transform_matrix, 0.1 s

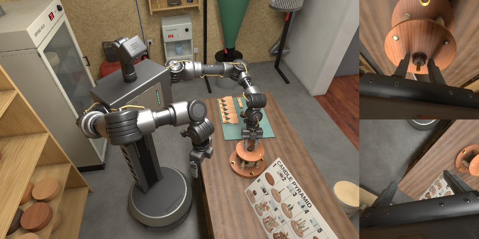R 520 -44 421, 0 0 -100, -26 97 0, 110. L 550 355 159, 22 -26 -94, 77 64 0, 42. Base. Camera 867 -446 1219, -53 47 -71, 72 69 -8
right matrix: -0.967 -0.256 -0.001 0.520 -0.256 0.967 0.000 -0.044 0.001 0.000 -1.000 0.421; gripper: 0.110
left matrix: -0.602 0.768 0.218 0.550 0.722 0.640 -0.263 0.355 -0.342 0.000 -0.940 0.159; gripper: 0.042
base: 0.000 0.000 0.000

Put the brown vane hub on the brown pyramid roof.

left matrix: -0.602 0.768 0.219 0.550 0.722 0.640 -0.263 0.355 -0.342 0.000 -0.940 0.176
